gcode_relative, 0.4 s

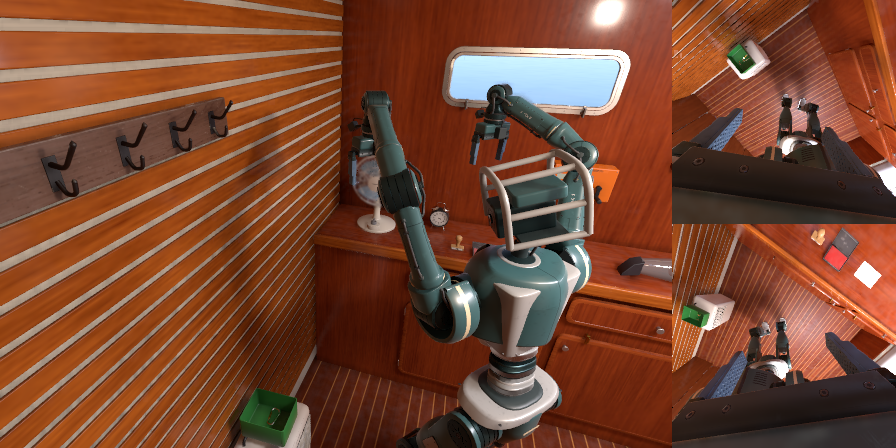R 386 -229 1435, 0 0 -100, 0 -100 0, 110. L 386 229 1435, 0 0 -100, 0 -100 0, 110. Camera -468 771 1801, 79 -40 -46, -44 -90 1

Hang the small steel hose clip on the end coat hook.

T2 G91 G1 X0.5 Y5.3 Z-8.1 A0.0 B0.0 C1.5 S106.0
